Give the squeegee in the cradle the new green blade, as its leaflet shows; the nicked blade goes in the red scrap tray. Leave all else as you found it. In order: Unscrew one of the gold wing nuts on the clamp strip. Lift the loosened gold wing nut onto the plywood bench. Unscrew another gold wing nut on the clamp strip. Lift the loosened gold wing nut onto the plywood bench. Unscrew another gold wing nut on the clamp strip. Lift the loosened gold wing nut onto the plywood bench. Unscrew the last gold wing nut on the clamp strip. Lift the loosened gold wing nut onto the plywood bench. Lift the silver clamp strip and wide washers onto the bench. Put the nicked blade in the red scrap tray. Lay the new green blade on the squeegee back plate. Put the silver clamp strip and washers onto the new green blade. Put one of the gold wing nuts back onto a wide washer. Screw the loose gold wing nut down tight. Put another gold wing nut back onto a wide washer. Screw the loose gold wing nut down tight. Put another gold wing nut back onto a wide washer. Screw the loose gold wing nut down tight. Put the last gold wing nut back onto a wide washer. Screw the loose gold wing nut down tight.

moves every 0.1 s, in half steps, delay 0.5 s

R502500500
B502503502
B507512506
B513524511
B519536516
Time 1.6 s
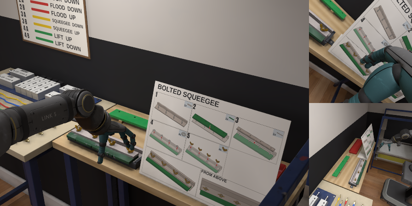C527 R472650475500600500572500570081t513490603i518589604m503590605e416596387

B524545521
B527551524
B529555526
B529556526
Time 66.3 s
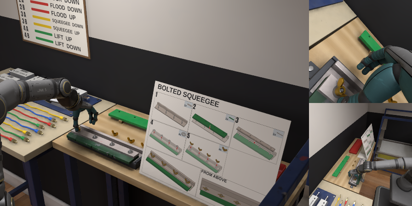C527 R435681568500600500560500580058t516502604i517572605m503572605e392616475

R476498520t502507501
R470498508t504507501
R468500497t506505501
R469500485t507503500
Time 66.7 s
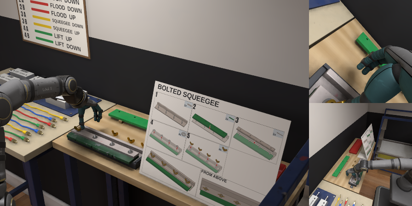C527 R438681573500600499560500580058t509501604i517572605m503572605e394619480

R474500474t507500500e482486474
R483500468t507498500
R496502465t506494500
R510500465t503493500
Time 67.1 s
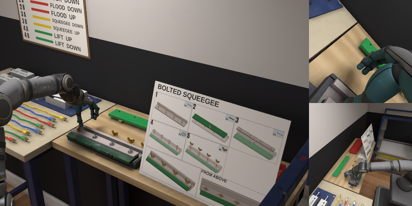C527 R434681576500600500560500580051t507508604i517572605m503572605e392621482

R521500471t500492500
R530500482t497492500
R535500493t495493500
R535500506t494495500
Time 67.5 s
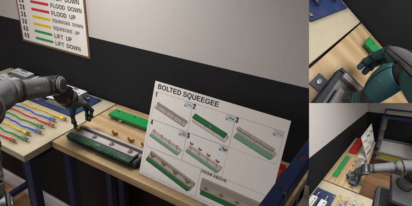C527 R430681572500600500560500580047t516513604i517572605m503572605e390618477

R533498516t493498500
R526498526t492501500
R517498532t493504500
R504498535t495507500
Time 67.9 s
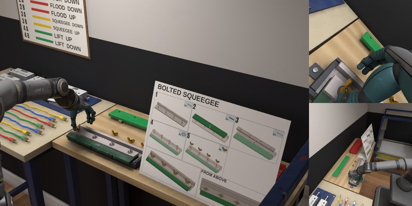C527 R433681568500600500560500580054t519506604i517572605m503572605e391616474

R491498533t498508500
R478500524t501509500
R472500514t503508501
R469500502t505507501
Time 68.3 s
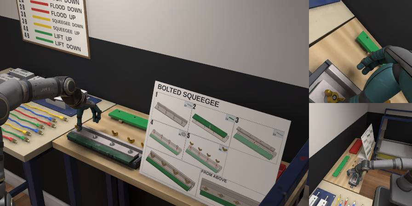C527 R438681571500600499560501580061t513499604i517572605m503572605e393618478

R473500493t506504501
R498500489t506501501
R525500493t506498500
R530500497t505497500
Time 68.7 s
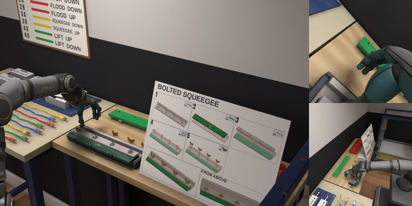C527 R436681576500600500560500580055t507505604i517572605m503572605e393621482

R520500500t501496500
Rt499497500
hold
hold
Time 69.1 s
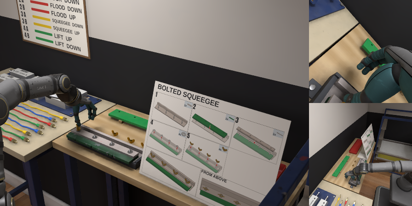C527 R433681575500600500560500580048t512511605i517572605m503572605e391620481

R489498502t499499500
R476498502
R467498494
R469500482
R476500472
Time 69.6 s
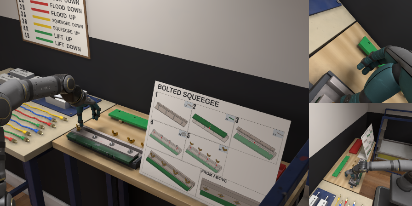C527 R436681575500600500560500580052t513507605i517572605m503572605e392620482

R487500466t503495500
R505500466t502494500
R517500470t500493499
R528498478
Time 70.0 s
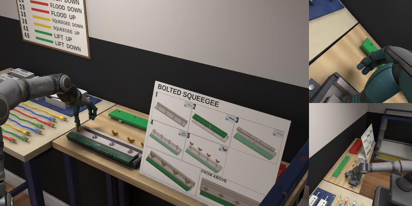C527 R432681575500600500560500580050t511509605i517572605m503572605e391620481

R534498487t497495499
R536498501t496496500
R535500513t495498500
R527500524t495501500
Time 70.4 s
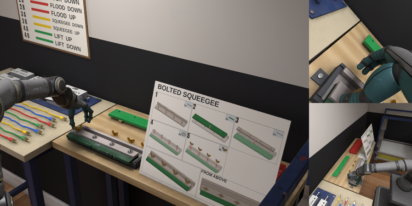C527 R430681570500600500560500580051t515508605i517572605m503572605e390617476

R519500531t495504500
R507498535t496505500
R495498534t497506500
R481498526t500506501
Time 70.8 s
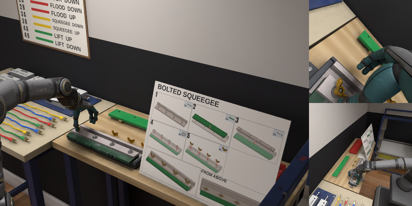C527 R435681568500600500560500580058t516501604i517572605m503572605e392616475

R474500518t502507501
R468500507t504506501
R467500494t506505501
R471500482t506502500
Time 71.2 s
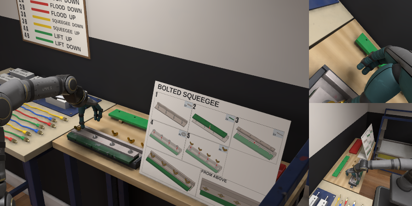C527 R438681574500600499560501580058t509501604i517572605m503572605e393619480

R476500472t506499500
R486500468t506496500
R499500464500500500500t505494500
R512500467t503492500
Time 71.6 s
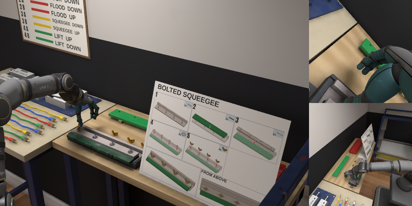C527 R434681576500600500560500580051t508509604i517572605m503572605e392621482

R522500474t500491500
R532500484t497492500
R536500494t495493500
R535500506t494495500
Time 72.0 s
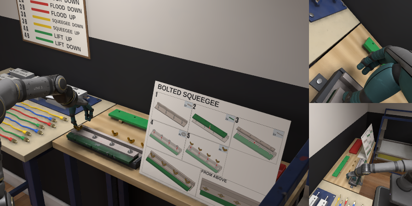C527 R430680572500600500560500580046t515513604i517572605m503572605e390618478

R531500518t493498500
R524500528t493502500
R514500532t494505500
R501498533t496507500
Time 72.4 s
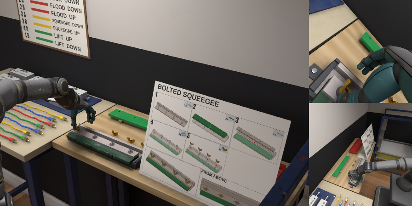C527 R434681568500600500560500580056t518504605i517572605m503572605e392616474

R488498531t501504500
R478498521
R472500512e481506506
R470500498t501501500
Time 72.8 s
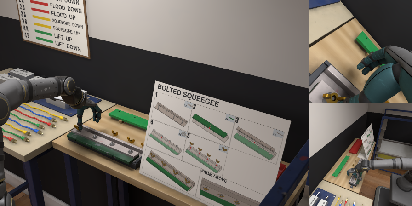C527 R438681572500600500560500580058t511502604i517572605m503572605e393619479

R471500486
R478498476
R485498469
R497498466
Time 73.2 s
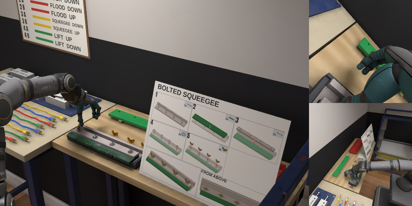C527 R436681576500600500560500580054t512505604i517572605m503572605e393621482

R506500467
R517500473
R527500480
R533500492
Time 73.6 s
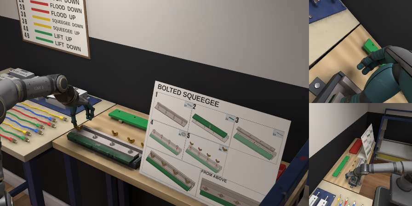C527 R430681574500600500560500580053t512506604i517572605m503572605e389619480

R532500501
R508500506
R481498506
R475498504
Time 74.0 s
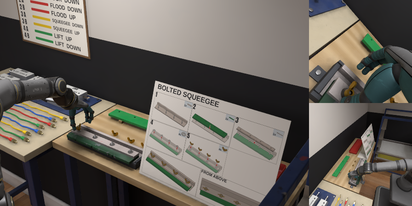C527 R431681568500600500560500580053t512506604i517572605m503572605e390616475

hold
R498500499
hold
hold
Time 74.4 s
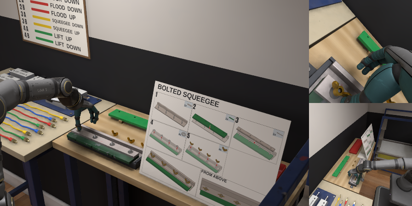C527 R435681568500600500560500580053t512506604i517572605m503572605e391617475

R498500496t500503500i500497500m500497500
R493502493t500509500i500491500m500492500
R489504487t500512500i500488500m500488500
R489504487t500512500i500488500m500488500
R489504487500502500500t500510500i500495500m500493500
R489504487t500503500i500495500m500495500
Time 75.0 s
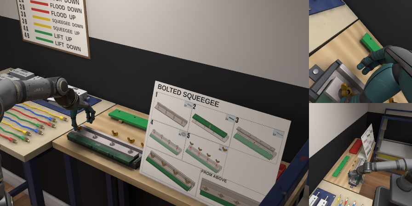C527 R432681569500600500560500580053t512506604i517572605m503572605e390617475

Rt500503500i500496500m500497500
Ri500498500m500499500
Rt501507498i500496499m500498499
Rt500504500i500496500m500496500
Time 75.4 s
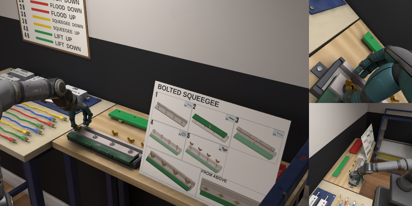C527 R430681567500600500560500580032t512517605i517561605m504561605e390616473

Rt500504500i500495500m500495500
hold
Rt500503500i500495500m500495500
Rt500504500i500495500m500495500
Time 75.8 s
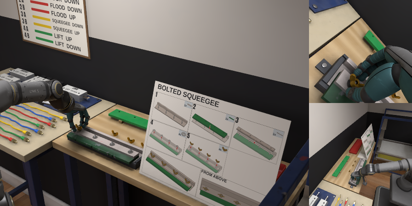C527 R429682565500600500560500580022t512522605i517556605m504556605e389615471

Rt500504500i500495500m500495500
Rt500499500i500499500m500495500
Rt500504499i500497499m500499499
Rt501510497i500494498m500499499
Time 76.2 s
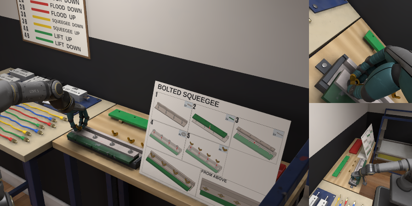C527 R429682566500600500560500580013t513526604i517551605m504552605e389615471

Rm500499498
Rm500498499
Rt501510497i499493497m500496498
hold
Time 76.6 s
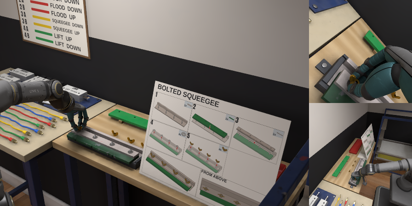C527 R429682566500600500560500580008t513527605i518548606m503547606e389615472

hold
hold
R501496498
R501494498
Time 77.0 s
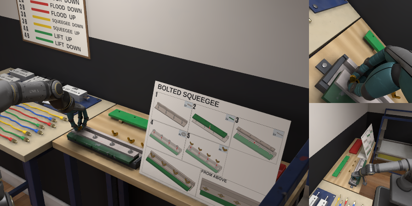C527 R429682566500600500560500580006t513529604i518547606m503548605e389615471

R503492500
R503490500
R502488501t501511497
R500488500
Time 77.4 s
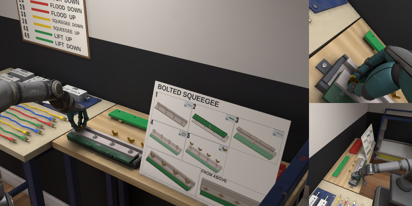C527 R429682566500600500560500580005t513529604i517546605m503547605e389615472

hold
Rt501511496
Rm501496499
Ri500493498
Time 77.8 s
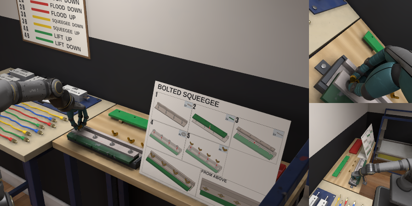C527 R429681566500600500560500580005t513529604i517546605m503547605e389615471

Rm501495498
R506494505t500508497i500495498
R512488514
R525484530i499495498
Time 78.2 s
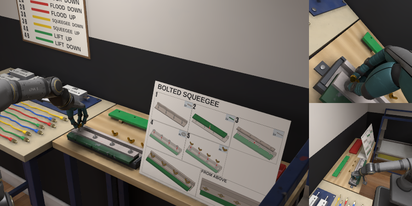C527 R428679566500600500560500580004t513530604i517546605m503548605e390615471

R540490554m500495498
R554504572
R560524581500498500500
R554546569t500511497i499494498
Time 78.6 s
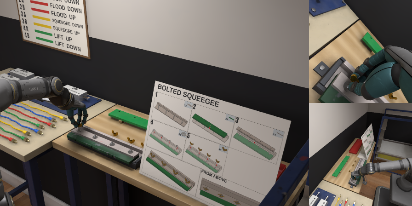C527 R429679566500600500560500580004t513530604i518546605m504548606e390615471

R539566548t500512496i499493497m500494497
R522570528
R509560511t501512496
R503540502t500506498i500497499m500497499
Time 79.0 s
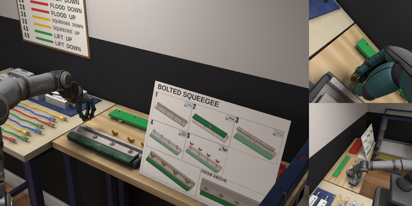C527 R436678576500600500560500580004t513530604i518546605m504548606e391619480

R503518500t501500500i500500501m501500500
Rt500499500i500501500m500501500
Rt500499500i500501500m500502500
Rt500498500i500502500m500503500
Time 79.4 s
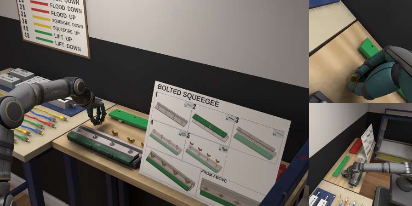C527 R442689585500600499560501580004t513530604i517545605m503548605e396629492

R501500498t500498500i500503500m500503500
Rt500492500i500511500m500509500
Rt500494500i500512499m500507500
Ri500512499
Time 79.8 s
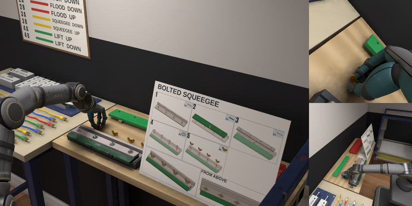C527 R443693585500600500560500580007t513528604i518547606m503549606e396630493

Ri500505500
Ri500500501
Ri500497501
Ri500497500
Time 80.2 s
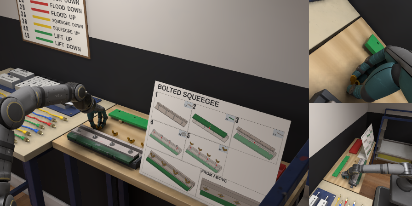C527 R443693585500600500560500580017t513524604i518553605m503555605e396630493

hold
Ri500498500
hold
hold
